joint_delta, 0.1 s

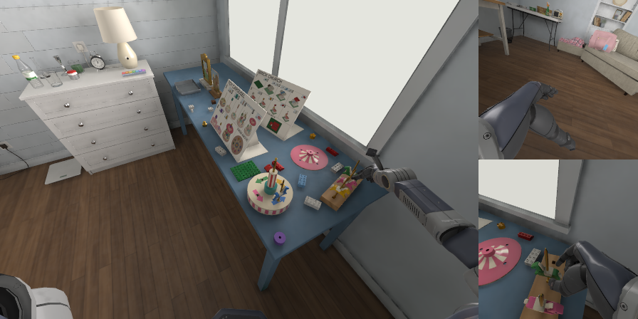R joints 59 65 -90 52 50 -31 71, 657 -475 856, 40 31 -87, 62 -78 0, 16, tips 15 25 124, 15 69 125, 7 43 74, -10 41 66, -21 39 59. L joints -42 -38 2 67 -28 -84 -134, 46 438 629, 37 67 -64, 87 -49 0, 96, tips 15 12 123, 21 -106 124, 4 -106 125, -13 -107 122, -28 -104 102. Torso joints 606. Base. Head 3 45. Camera 114 4 1470, 71 4 -71, 5 -100 0

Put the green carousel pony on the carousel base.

R493495501493494505504495t500504500i500496500m500500500r500500499l500500500 L500499500501500500500500 B500500500
